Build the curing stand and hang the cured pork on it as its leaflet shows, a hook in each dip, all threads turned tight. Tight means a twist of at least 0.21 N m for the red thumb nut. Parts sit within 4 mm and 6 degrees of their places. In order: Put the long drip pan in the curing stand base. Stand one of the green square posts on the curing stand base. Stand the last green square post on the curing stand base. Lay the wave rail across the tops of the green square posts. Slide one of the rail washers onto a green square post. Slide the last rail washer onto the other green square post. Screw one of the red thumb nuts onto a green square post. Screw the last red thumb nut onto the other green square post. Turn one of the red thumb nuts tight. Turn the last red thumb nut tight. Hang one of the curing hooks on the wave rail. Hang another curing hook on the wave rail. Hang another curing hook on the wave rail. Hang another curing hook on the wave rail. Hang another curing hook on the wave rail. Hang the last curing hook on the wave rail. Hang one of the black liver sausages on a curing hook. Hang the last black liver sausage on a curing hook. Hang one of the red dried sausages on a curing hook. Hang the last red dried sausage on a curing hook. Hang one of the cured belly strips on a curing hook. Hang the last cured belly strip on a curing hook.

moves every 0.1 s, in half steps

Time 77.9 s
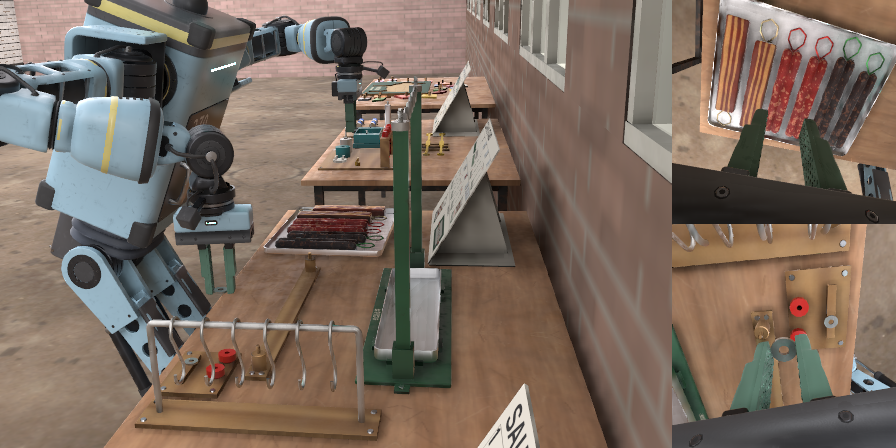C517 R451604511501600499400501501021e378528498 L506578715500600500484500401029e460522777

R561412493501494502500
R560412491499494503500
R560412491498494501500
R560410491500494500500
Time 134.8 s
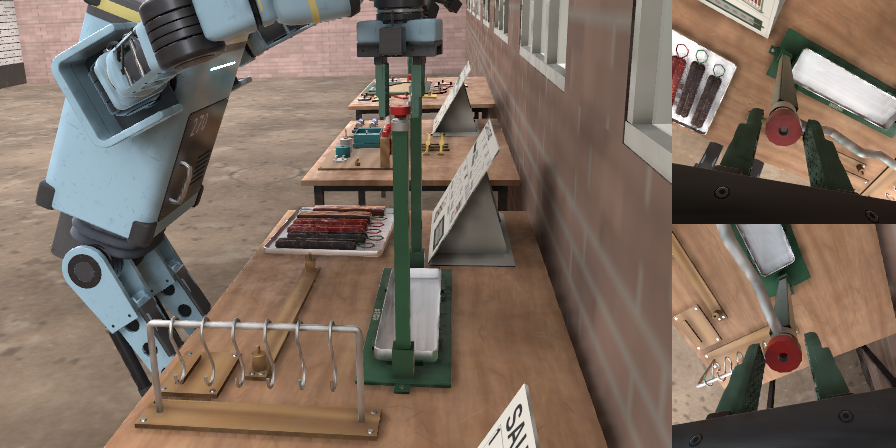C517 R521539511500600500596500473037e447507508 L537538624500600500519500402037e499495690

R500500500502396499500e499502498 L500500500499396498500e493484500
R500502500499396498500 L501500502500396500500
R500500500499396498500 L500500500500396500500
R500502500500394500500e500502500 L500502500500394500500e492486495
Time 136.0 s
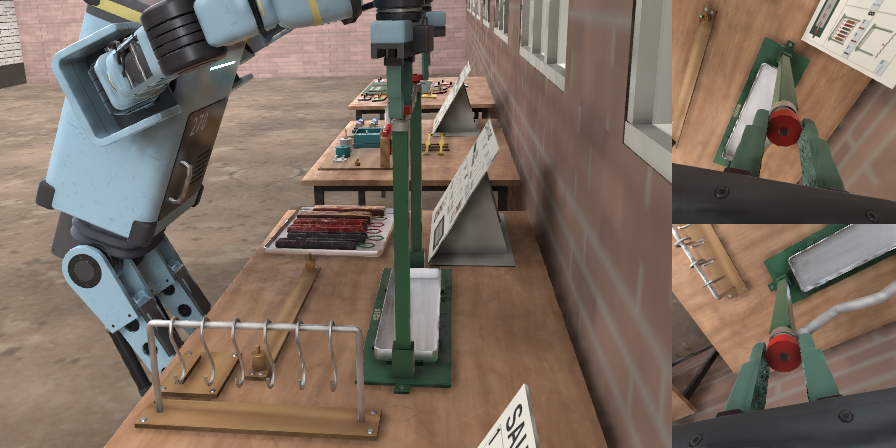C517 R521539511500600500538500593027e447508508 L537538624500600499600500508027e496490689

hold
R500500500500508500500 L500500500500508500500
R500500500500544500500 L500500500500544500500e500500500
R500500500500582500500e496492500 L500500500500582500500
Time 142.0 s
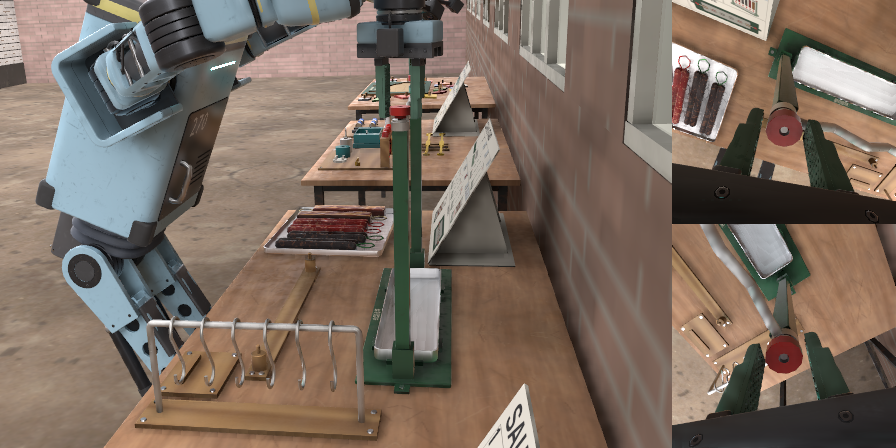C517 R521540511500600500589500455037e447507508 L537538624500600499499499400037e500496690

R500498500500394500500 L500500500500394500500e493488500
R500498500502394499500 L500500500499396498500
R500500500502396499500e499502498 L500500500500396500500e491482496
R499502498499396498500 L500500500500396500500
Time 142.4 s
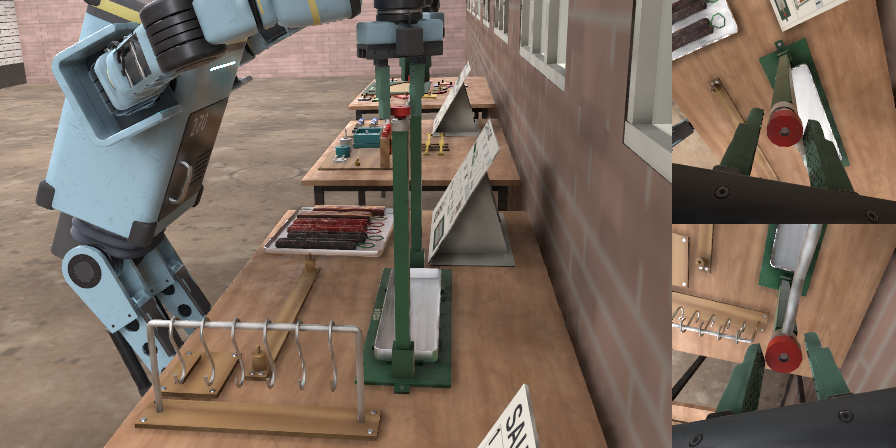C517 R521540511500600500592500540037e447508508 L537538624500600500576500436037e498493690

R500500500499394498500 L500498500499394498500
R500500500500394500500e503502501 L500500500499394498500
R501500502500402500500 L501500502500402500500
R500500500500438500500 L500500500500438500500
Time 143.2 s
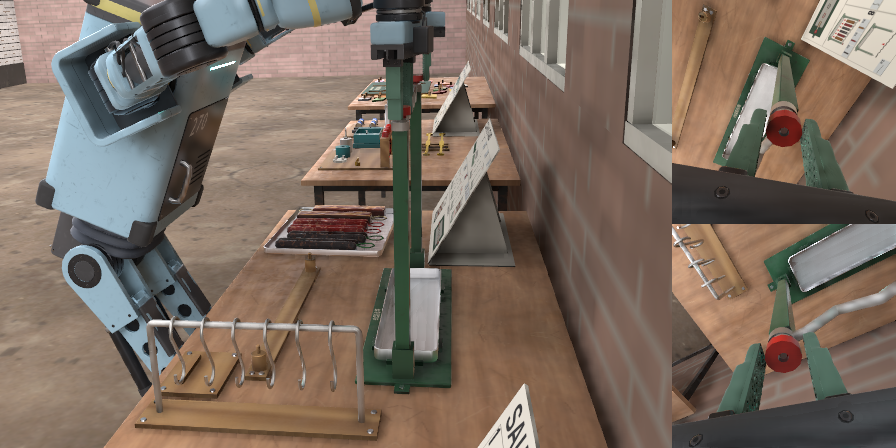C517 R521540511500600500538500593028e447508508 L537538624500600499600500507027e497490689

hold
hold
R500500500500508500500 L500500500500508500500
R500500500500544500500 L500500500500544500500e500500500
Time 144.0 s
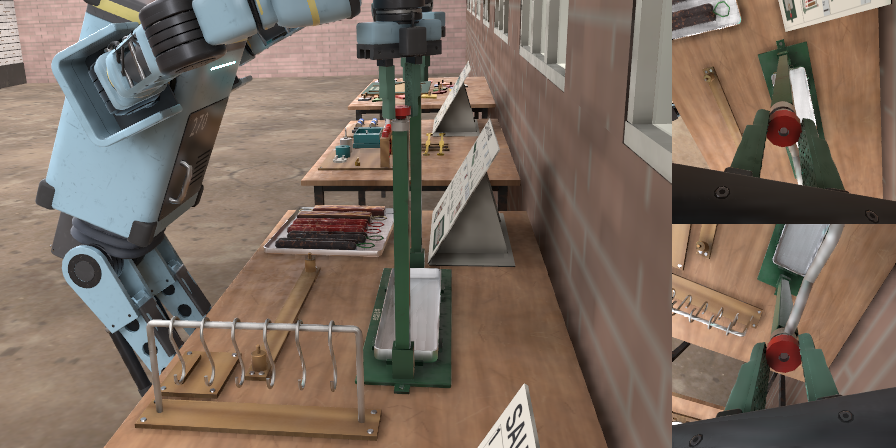C517 R521540511500600500589500546027e447508508 L537538624500600499580499441027e498493690

R500500500500606500500 L500500500501606502500
R500500500501606502500e499492503 L500500500501604502500
R500500500501606502500 L500500500501606502500e504512502
R500500500500606500500 L498500501501606502500
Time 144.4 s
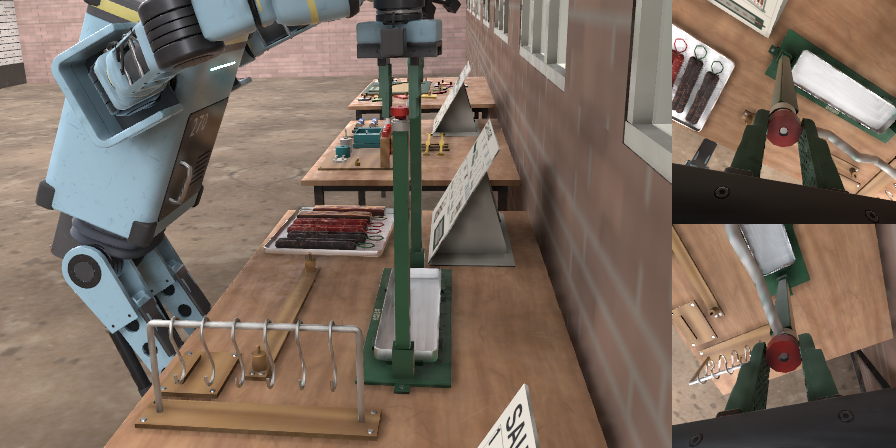C517 R521540511500600499592499460027e446507508 L537538624500600499504499400027e500495690

R500500500500606500500 L498500501501604502500
R500500500501604502500 L500500500501604502500e503510501
R500500500501604502500 L500500500501606502500
R498500501500606500500e498492501 L500500500501606502500
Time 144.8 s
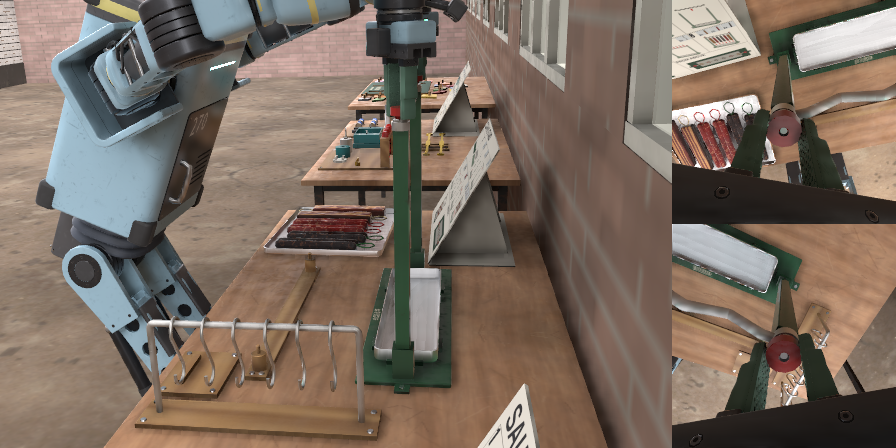C517 R521540511500600499537499407027e446506508 L537538624500600499433499426027e501498690

R498500501500606500500 L498500501501606502500
R500500500503606501500 L498500501500606500500e503504501
R500500500503606501500 L500500500500606500500
R500500500501606502500 L500500500503604501500
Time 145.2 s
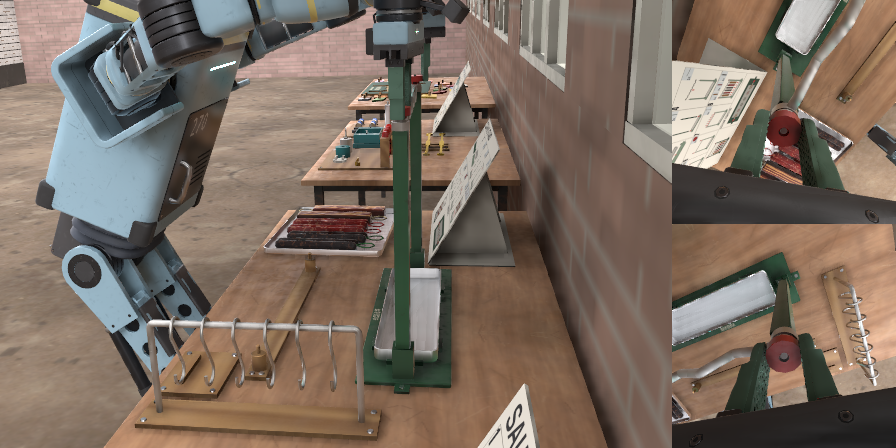C517 R521540511500600499460499408027e446505508 L537538624500600499400500495027e502500691

R500500500500606500500e501494502 L499500498503606501500
R500500500502606499500 L499500498500606500500
R498500501502604499500 L500500500500604500500e503508501
R500500500500604500500 L500500500500606500500
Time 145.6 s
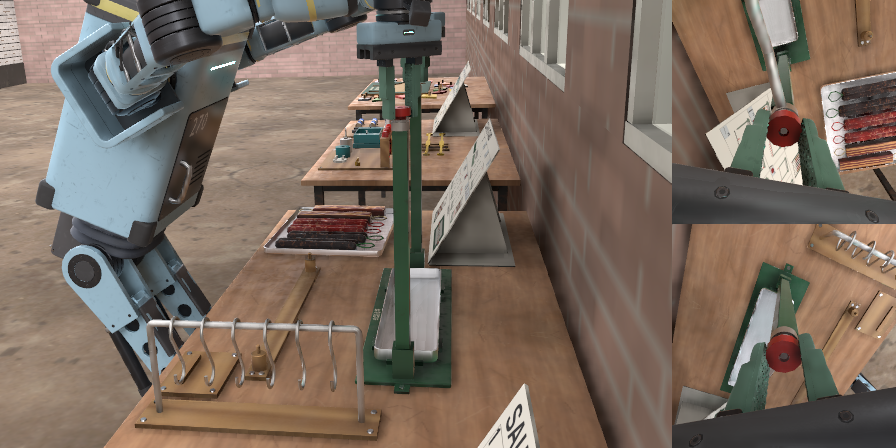C517 R521540511500600499407500464027e446505508 L537538624500600499426501567027e502503690

R501500502502606499500e498492501 L500500500500606500500
R500500500502606499500 L500500500500604500500
R500500500500606500500 L499500498500604500500e502504496
R500500500500606500500 L499500498500606500500
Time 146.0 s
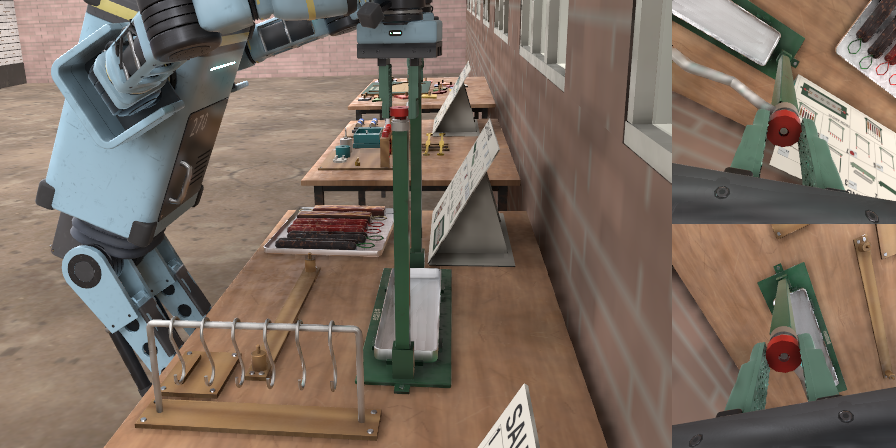C517 R521540511500600499409500541027e446503509 L537538624500600499495501600027e503504690

R500500500500604500500e497490502 L500500500500606500500
R500500500500604500500 L500500500501606502500
R500500500500598500500 L500500500501598502500e499502498
R500500500500562500500 L500500500500562500500
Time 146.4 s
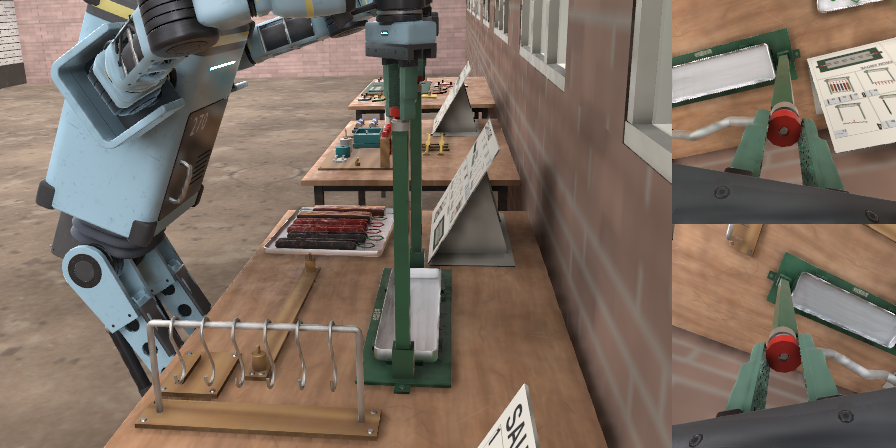C517 R521540511500600500458500591027e445502509 L537538624500600499563501578027e503506690

R500500500500524500500
L500500500500504500500
hold
hold
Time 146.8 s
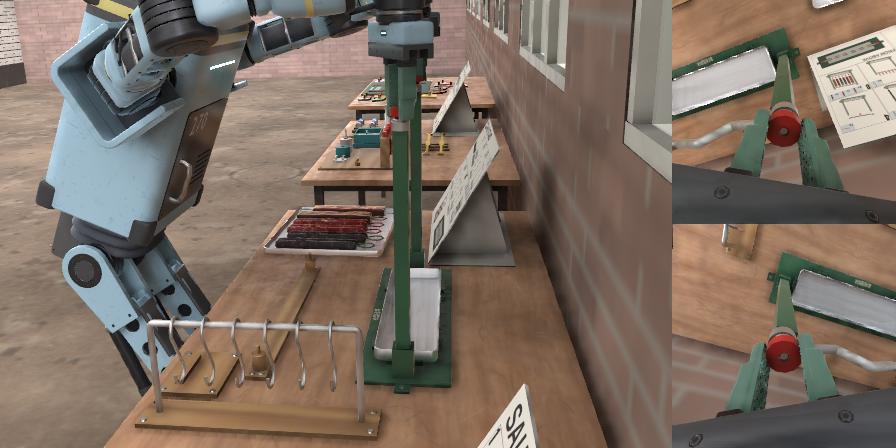C517 R521540511500600500462500593027e445502509 L537538624500600499566501575027e503506690

R500500500500498500510 L500500500500500500510
hold
R500500500500500500500
hold
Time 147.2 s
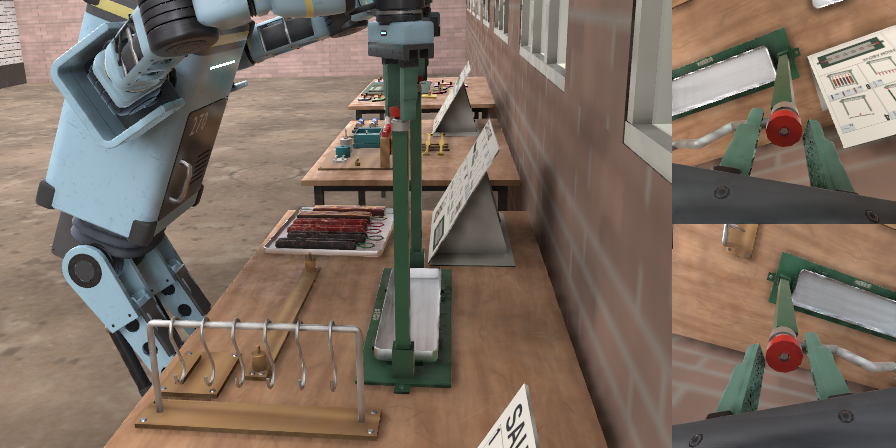C517 R521540511500600500462500593037e445502509 L537538624500600499566501575037e503506690

R500500500500494500500 L500500500500492500500
R500500500500456500500 L500500500500456500500
R500500500500416500500 L500500500500418500500
R500500500500398500500 L500500500500398500500e498492501
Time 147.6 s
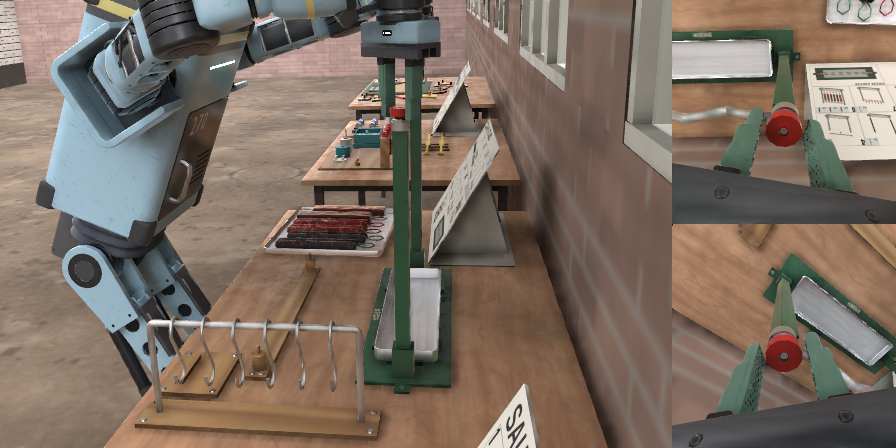C517 R521540511500600499428500570037e446503509 L537538624500600499531501595037e503506690

R500500500500396500500e500502500 L500500500500394500500
R500500500502394499500 L500500500500394500500
R501498502502394499500 L500496500499394498500
R500504500500396500500e502504499 L500502500502396499500e498492501
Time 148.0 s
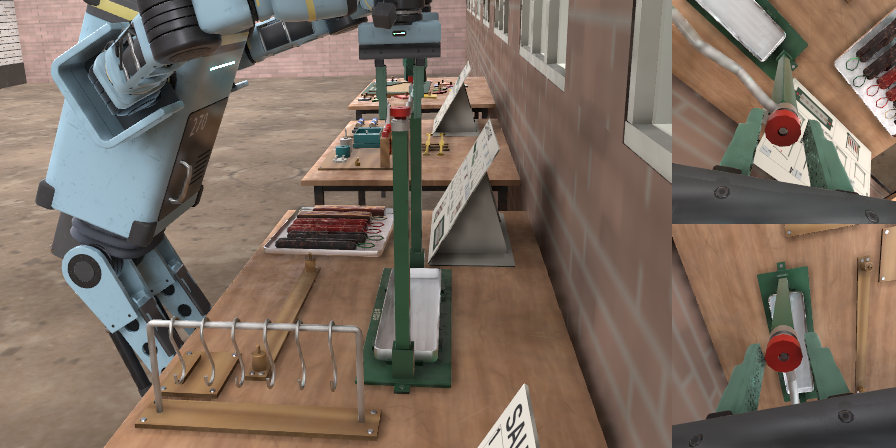C517 R521540511500600500400500499037e446504508 L537538624500600499454501589037e503504690

R500500500500394500500 L502502499502394499500
R499498498500394500500 L500500500500394500500
R499500498500394500500e500504500 L500502500499394498500e499488506
R500500500500394500500 L500500500499394498500
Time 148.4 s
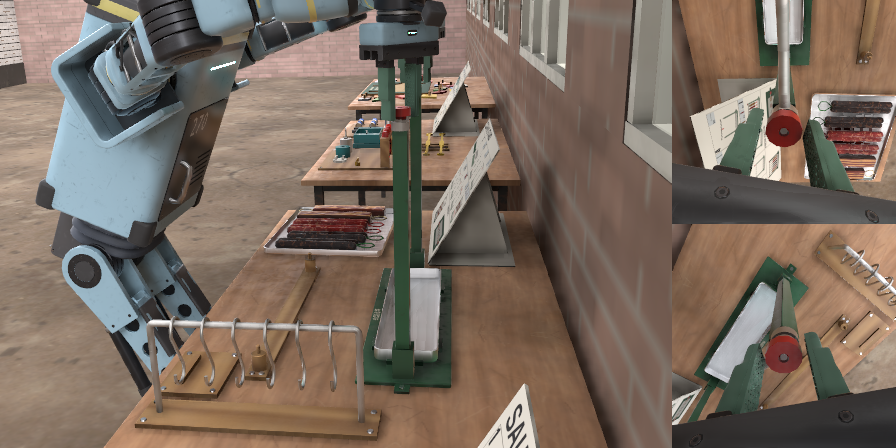C517 R521540511500600500431500428037e446505508 L537538624501600499405501530037e502502690

R501500502500394500500 L498498501500396500500
R500500500500396500500e500502500 L500500500500396500500e497490499
R500500500500396500500 L502500499500396500500
R500500500502394499500 L500498500500394500500
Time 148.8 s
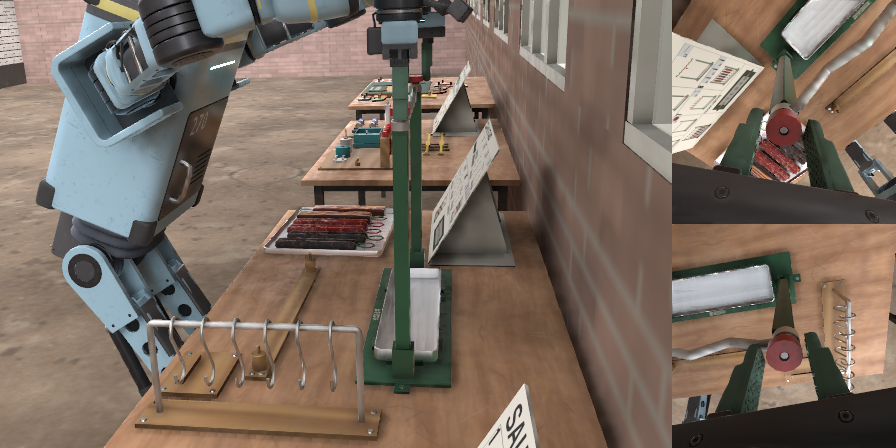C517 R521540511500600500502500400037e446505508 L537538624500600499411500454037e501500690

R500502500500396500500e500504500 L498500501500402500500e496488500
R500500500499396498500 L500500500499440498500
R500498500499394498500 L500500500500478500500
R500500500500394500500e500500500 L500498500500496500500
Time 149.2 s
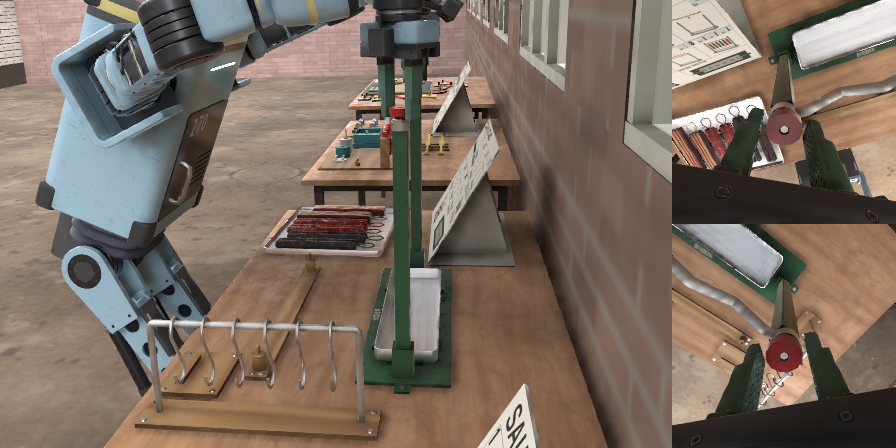C517 R521540511500600500572499431037e446507508 L537538624500600499434500425037e501498690

R500500500500396500500
R500500500500396500500
R500502500500394500500
R500500500500394500500e500502500
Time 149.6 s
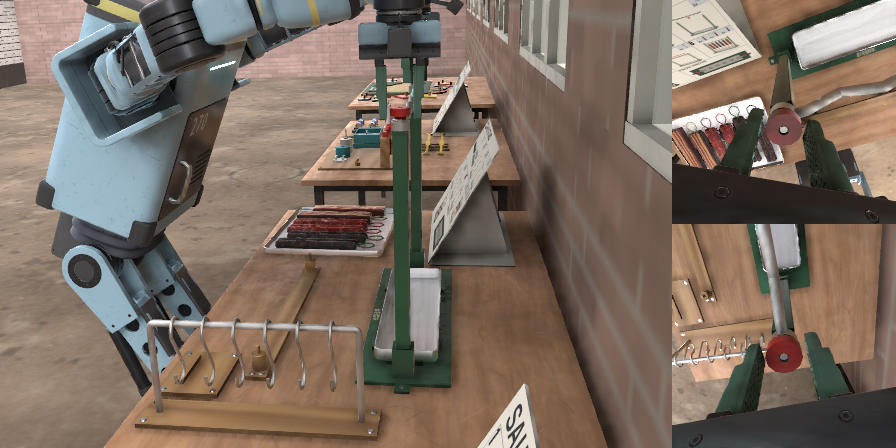C517 R521540511500600500600500502037e447508508 L537538624500600499434500425037e501498690

R500500500500394500500
R500498500500396500500
R500500500500396500500e498498501
R500500500500394500500
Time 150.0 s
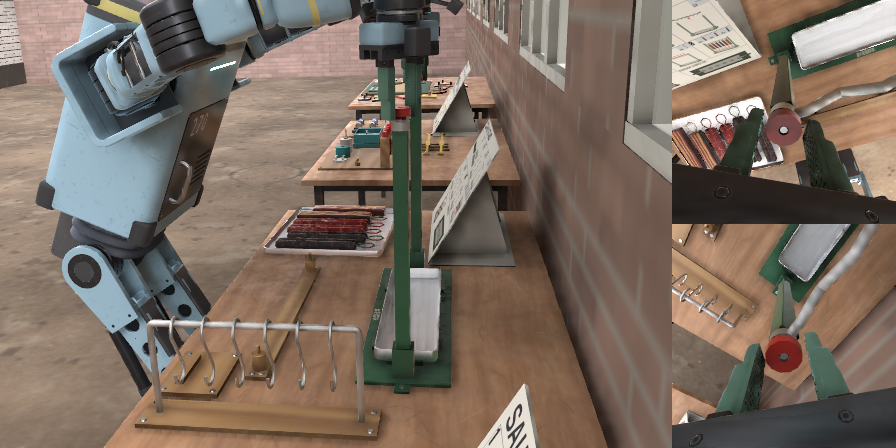C517 R521540511500600500570501572037e447508508 L537538624500600499434500425037e501498690

R500500500499400498500
R500500500501438497500 L500498500
R500500500500478500500
hold
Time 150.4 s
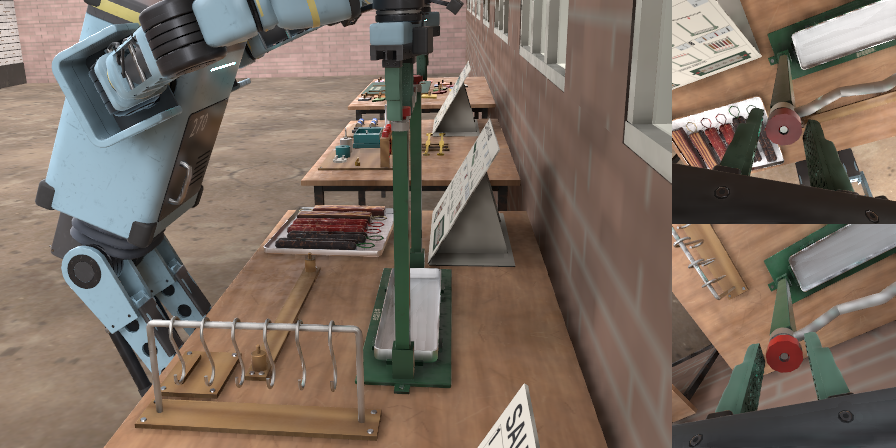C517 R521540511500600499538500592037e447508508 L537538624500600499434500425037e501498690

R501500502500500500463 L500500500500500500463
R500500500
L500500500
hold
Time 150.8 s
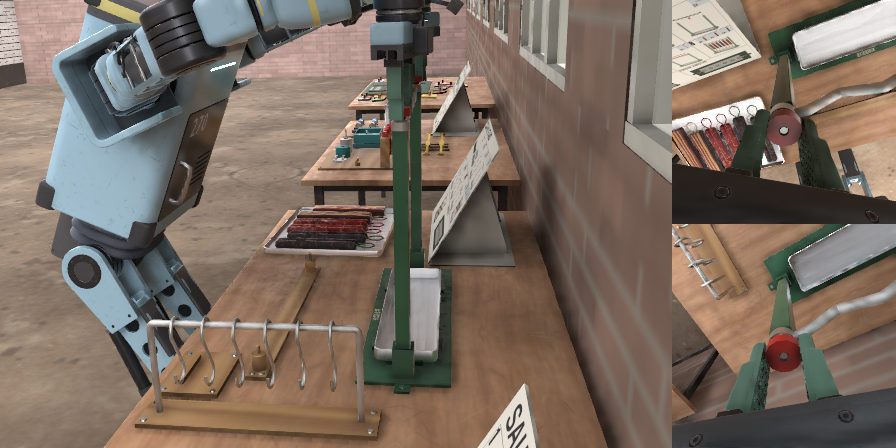C517 R521540511500600500538500592027e447508508 L537538624500600499434500425027e501498690

R500500500500508500500 L500500500500508500500
R500500500500546500500 L500500500500544500500
R500500500500586500500e498492501 L500500500500584500500
R500500500501606502500 L500500500501604502500
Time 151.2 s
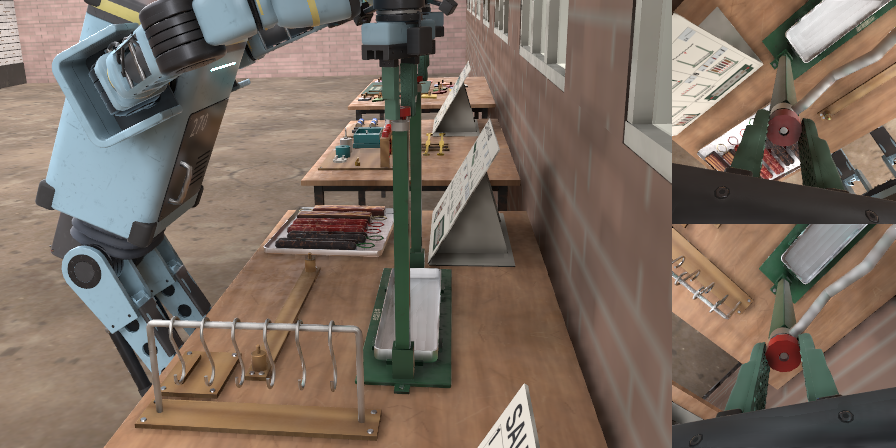C517 R521540511500600500573500568027e447508508 L537538624501600499409500459027e501500690

R500500500501610502500 L500500500501608502500e502506499
R500500500500610500500 L500500500501608502500
R498500501500610500500 L500500500501610502500
R500500500501608502500 L498500501501610502500
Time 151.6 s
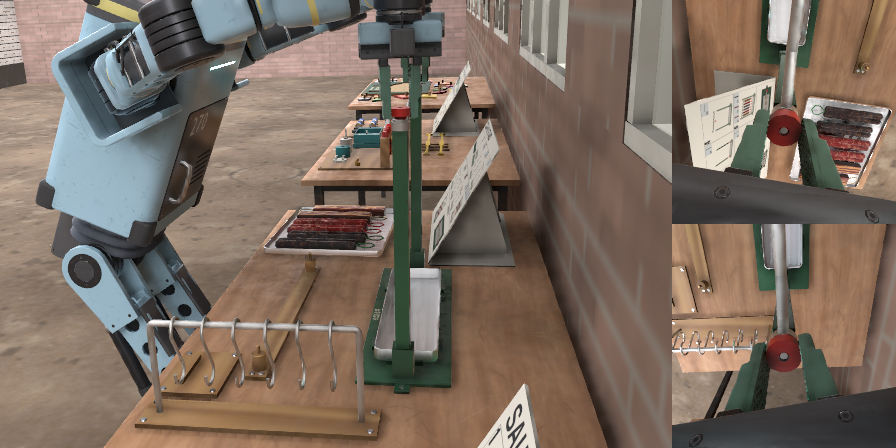C517 R521540511500600499600500493027e447507508 L537538624500600499407501538027e502502690

R500500500501610502500e499492503 L498500501501610502500e504506500
R500500500500610500500 L500500500501608502500
R498500501500610500500 L499500498501608502500
R500500500503610501500 L499500498501608502500e501506497
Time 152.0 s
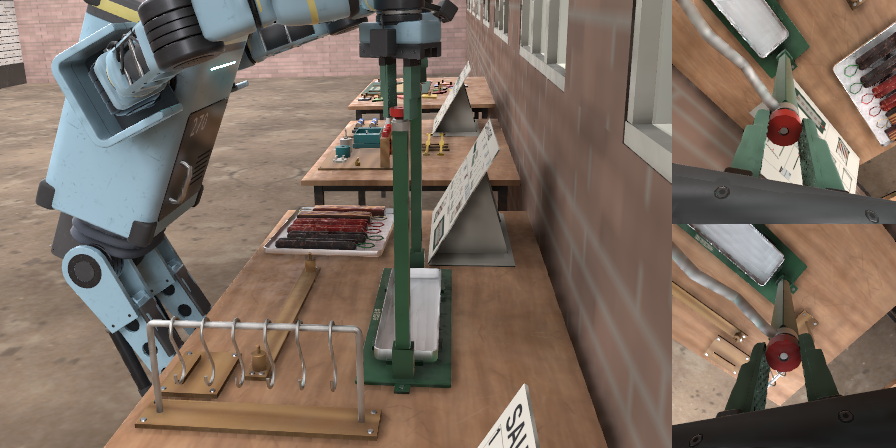C517 R521540511500600499563499423027e446507508 L537538624500600499462501593027e503504690

R500500500503610501500 L497500499501604502500
R500500500500608500500e497490502 L497500499501566502500
R499500498500610500500 L498500497500526500500
R499500498503610501500 L498500497500508500500
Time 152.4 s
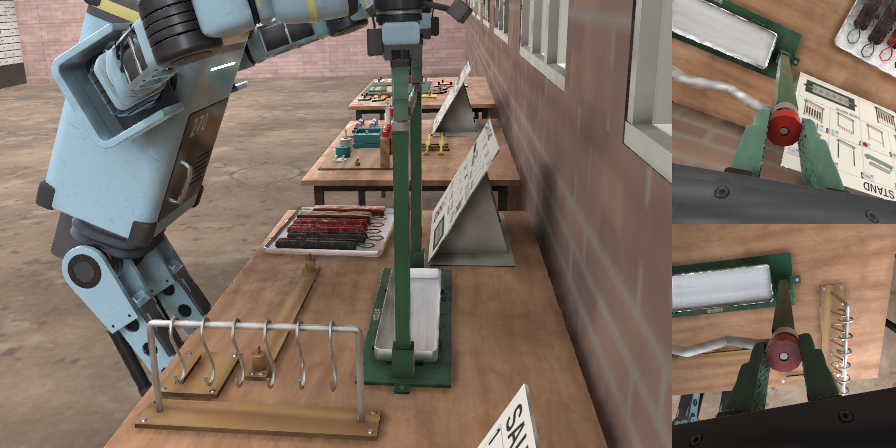C517 R521540512500600499487499401027e446505508 L537538624500600499499501600027e503505690

R501500497503608501500
R501500497501610502500e499494503
R499500498500610500500
R499500498502610499500
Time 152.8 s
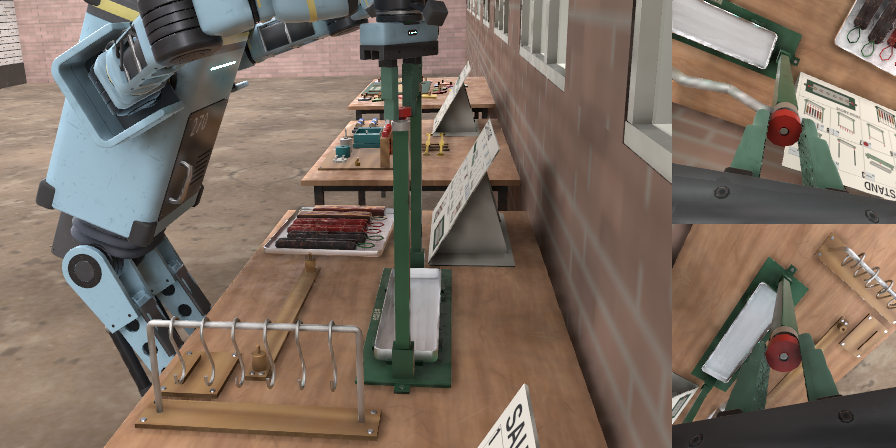C517 R521540512500600499419500441027e446505508 L537538624500600499500501600027e503505690

R499500498502610499500e497496499
R501502497500610500500
R501502497500604500500
R499502498500566500500e498494501
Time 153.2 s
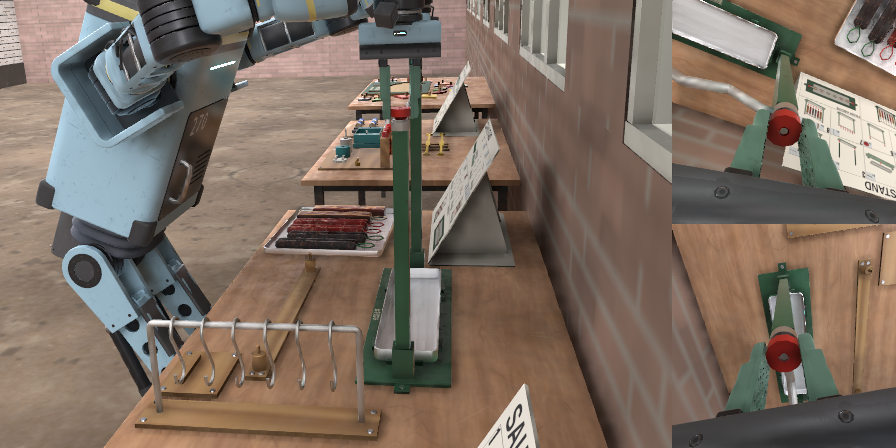C517 R521540511500600499401500512027e446504508 L537538624500600499500501600027e503505690

R499502498500528500500
hold
hold
R502500499500502500513 L499500498500502500513
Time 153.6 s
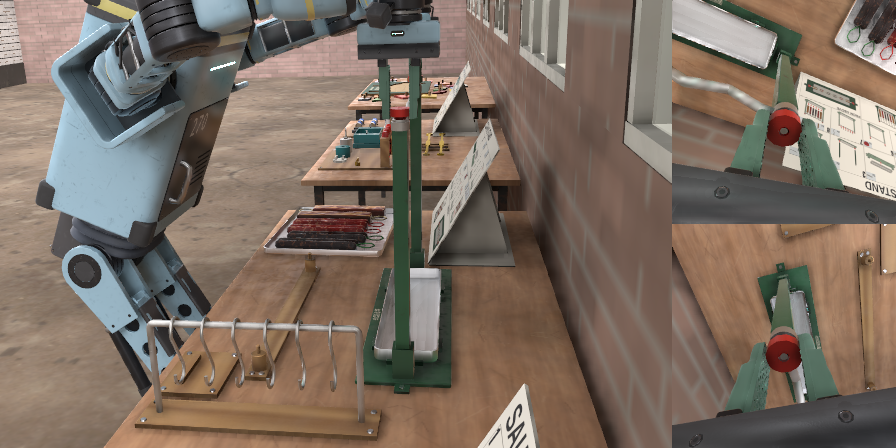C517 R521540511500600499401500516027e445503508 L537538624500600499500501600028e503505690

hold
R500500500
hold
R500496500 L501496502
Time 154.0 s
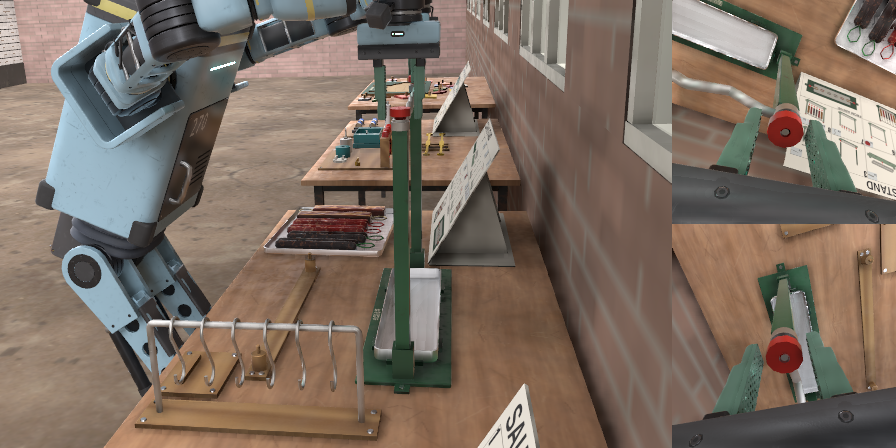C517 R521540511500600499401500517040e445503508 L537538624500600499501501600040e503505690

R498470497500498500500 L499470503500498500500
R494448490502494499480e503492505 L499446506500494500500e486462492
R482458471503482501500e490488499 L493450519500480500500e485460509
R471484452503470501500e477496489 L488468533500468500500e492466533
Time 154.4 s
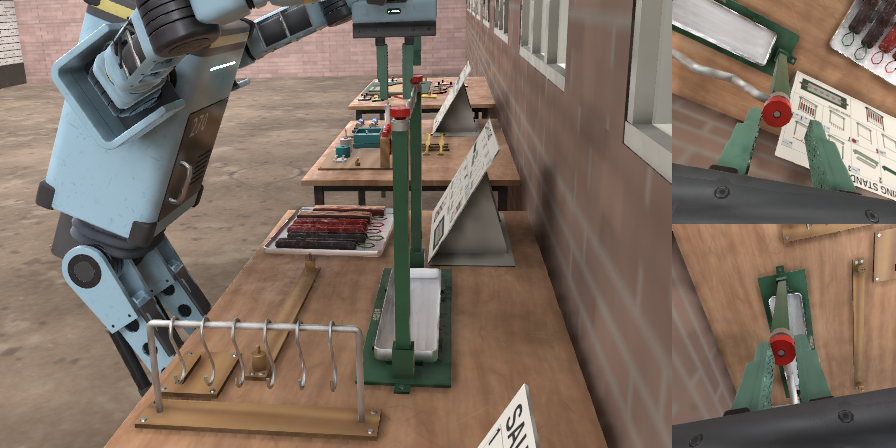C517 R518532507500600501400500508020e445502509 L536529627500600499491501600040e501499690

R467498443503464498500e469506479 L487482541500462500500e492470547
R466504441503462498500 L487486541500462500500e493478546
R465506439503462498500 L486490539500462500500e495486545
R464506442503462498500 L485490540500462500500
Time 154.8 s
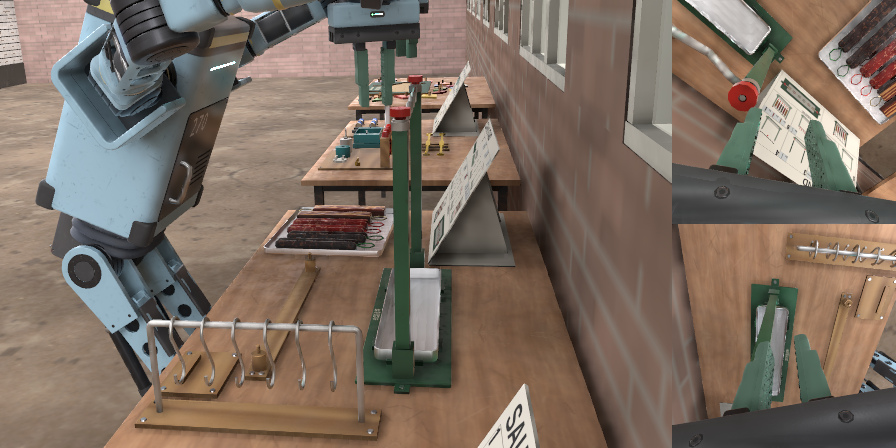C517 R510533494501600504402502479020e438504505 L533526635501600499463501593040e500494700

R467508445503462498500 L486490542500462500500
R466512448503462498500 L486492542501462502500
R465514454503462498500 L486496539501462502500
R463516459503462498500 L486500539500462500500
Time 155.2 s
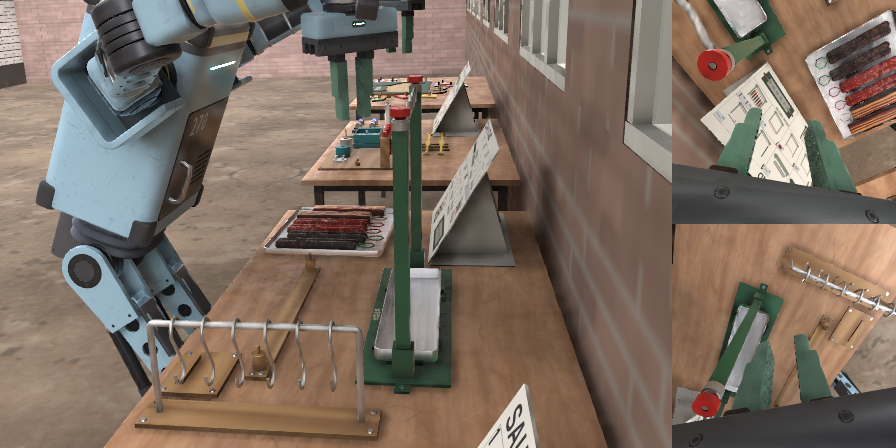C517 R502536484501600507412504453020e433507501 L530525644500600499438501579040e499493710

R464520464502462496500 L486504542500462500500e489494547
R462524469504462495500 L486508542500462500500e488494545
R462528476504462495500 L485512540500462500500e490498541
R463532483504462495500 L485514540500462500500e489502544
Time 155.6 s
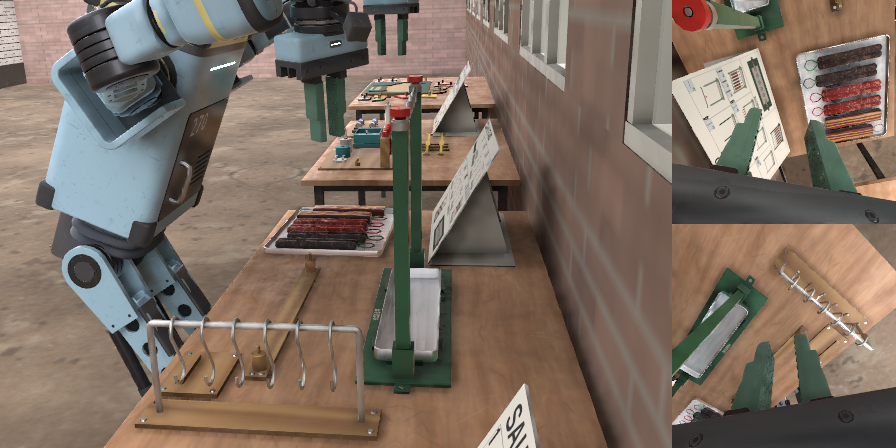C517 R494541478502599510429509430020e426512498 L527527653501600499418501558040e497492720

R464536487502462496500 L486520542500462500500e489506547
R463540492502462496500 L486524542500462500500e488506545
R461542498504462495500 L486526542500462500500e487506543
R460544503504462495500 L485530540500462500500e485508544
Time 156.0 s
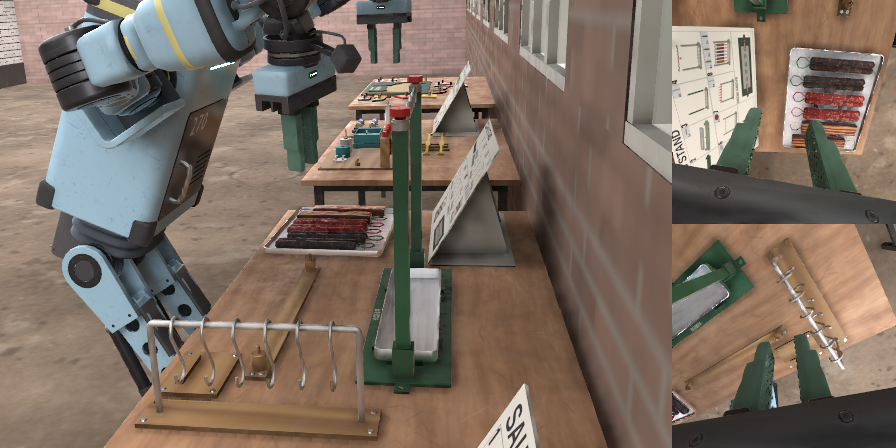C517 R486550476502599513453512413020e416517495 L524533662501600499405501532040e494493730

R461548505504464495500 L485534540501462502500
R461548505503464493500 L486532542501462502500
R461546505503462493500 L486534542500462500500
R459546506503462493500 L484534543500462500500
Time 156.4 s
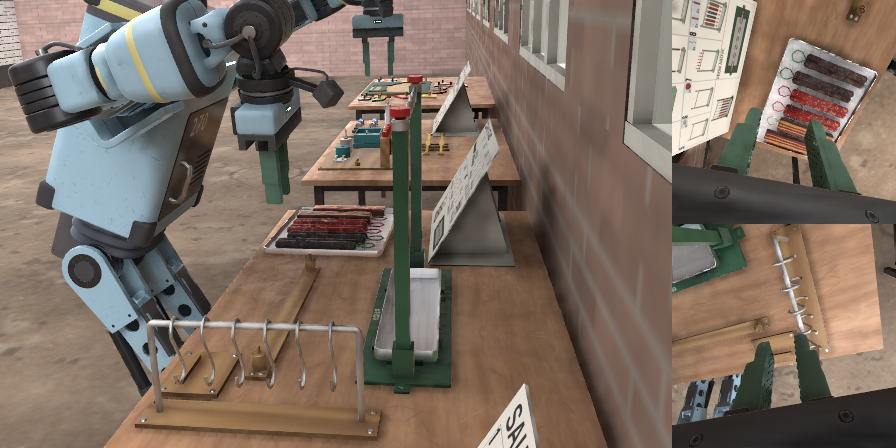C517 R477560478502599516480516403020e406524494 L521540671501600499400501503040e491496740

R461546505505464492500 L484534543500462500500
R461546505505464492500 L485534540500462500500e478514541
R463542504505462492500 L485534540500462500500e476510538
R463540504503462493500 L486534542500462500500
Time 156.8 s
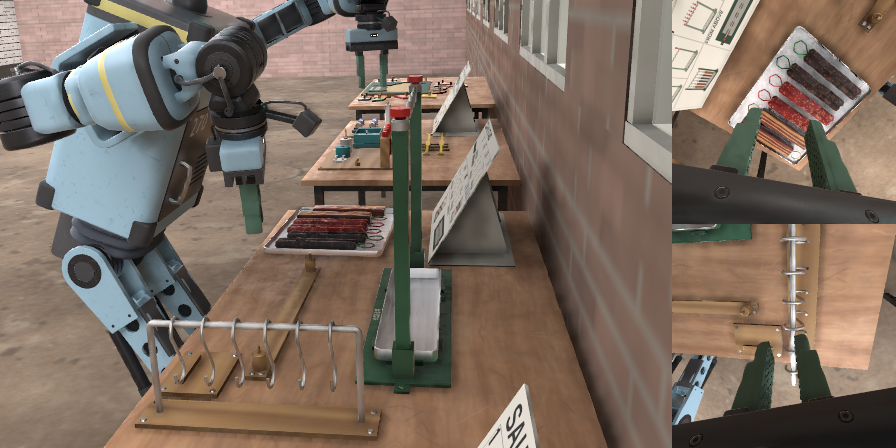C517 R469570479503598519508519402020e397530494 L518548680501600499403500474040e486499749

R463538501502464492500 L485534540500462500500
R463536501504464491500 L485536540500462500500
R463534501504464491500 L486536542500462500500
R465532500504462491500e470522509 L486534542500462500500
